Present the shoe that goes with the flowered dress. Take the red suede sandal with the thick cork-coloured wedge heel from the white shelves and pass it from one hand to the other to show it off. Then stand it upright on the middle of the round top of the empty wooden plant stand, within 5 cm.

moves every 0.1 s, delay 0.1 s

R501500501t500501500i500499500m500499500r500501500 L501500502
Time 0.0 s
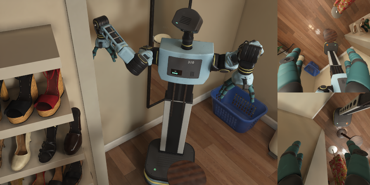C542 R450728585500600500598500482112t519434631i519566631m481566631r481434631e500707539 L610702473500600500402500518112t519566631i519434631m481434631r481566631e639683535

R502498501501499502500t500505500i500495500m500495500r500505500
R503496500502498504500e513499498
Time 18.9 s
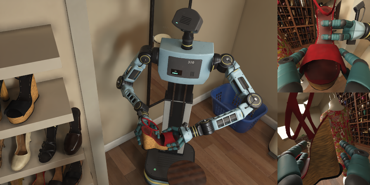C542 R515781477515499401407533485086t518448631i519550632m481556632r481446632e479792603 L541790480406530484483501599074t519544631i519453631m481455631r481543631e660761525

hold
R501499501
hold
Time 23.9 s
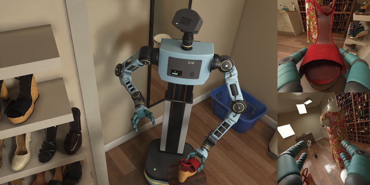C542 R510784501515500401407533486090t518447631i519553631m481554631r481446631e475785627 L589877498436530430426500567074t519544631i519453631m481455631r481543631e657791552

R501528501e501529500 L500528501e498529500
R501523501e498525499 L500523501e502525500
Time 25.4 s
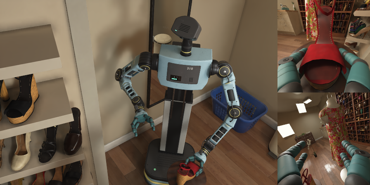C542 R510794501515500401407533486090t518447631i519553631m481554631r481446631e475795627 L589888498435528429426500567074t519544631i519453631m481455631r481543631e654803552

hold
hold
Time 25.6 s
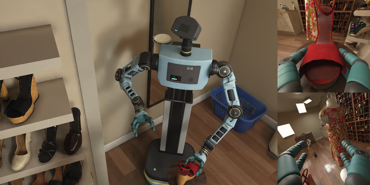C542 R510794501515500401407533486090t518447631i519553631m481554631r481446631e475796627 L589888498435529429426500567074t519544631i519453631m481455631r481543631e654803552

hold
hold
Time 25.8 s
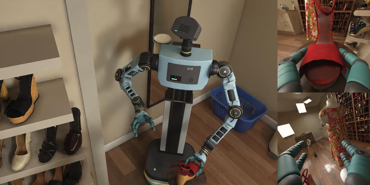C542 R510794501515500401407533486090t518447631i519553631m481554631r481446631e474796627 L589888498436529429426500567074t519544631i519453631m481455631r481543631e655803552

Lt499474497i501540493m501539493r501464493
Lt500489500i500517500m500517500r500485499
Lt500501500i500499500m500499500r500501500
L501500501499500500500t500503500i500497500m500497500r500503500
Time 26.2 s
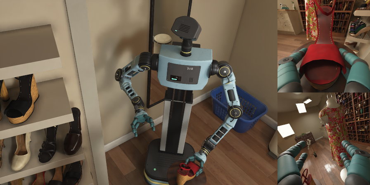C542 R510794501515500401407533486090t518447631i519553631m481554631r481446631e474796627 L589888498435529429426500567076t519545631i519452631m481454631r481544631e655803552

Lt500504500i500496500m500496500r500504500
Lt500514500i500486500m500486500r500515500
Lt500515500i500486500r500516500
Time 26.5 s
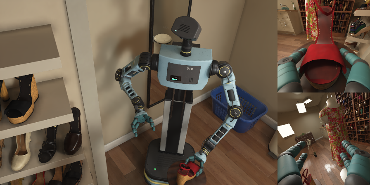C542 R510794501515500401407533486090t518447631i519553631m481554631r481446631e474796627 L589888498436529429426500567083t519548631i519449631m481451631r481547631e654803552

Lt500510500i500493500m500491500r500512500
Lr500504499
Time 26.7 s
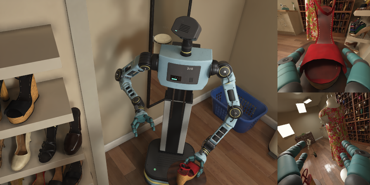C542 R510794501515500401407533486090t518447631i519553631m481554631r481446631e474796627 L589888498435529429426500567105t519560631i519439631m481442632r481558632e654803552

Lt500499500
hold
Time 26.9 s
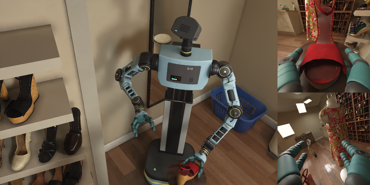C542 R510794501515500401407533486090t518447631i519553631m481554631r481446631e474796627 L589888498436529429426500567103t519560631i519440632m481440632r481560631e654803552

hold
L500499501
L504497505
L510495511
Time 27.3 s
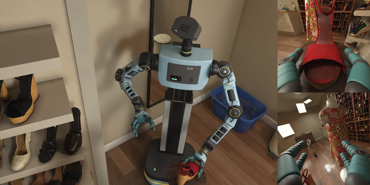C542 R510794501515500401407533486090t518447631i519553631m481554631r481446631e475796627 L589888498435529429426500567103t519560631i519440632m481440632r481560631e654803552

L518491521
L526487529
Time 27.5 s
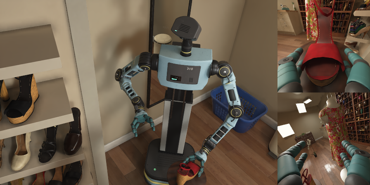C542 R510794501515500401407533486090t518447631i519553631m481554631r481446631e475796627 L591887501436529429426500567103t519560631i519440632m481440632r481560631e658802553

L533482536
L537476540
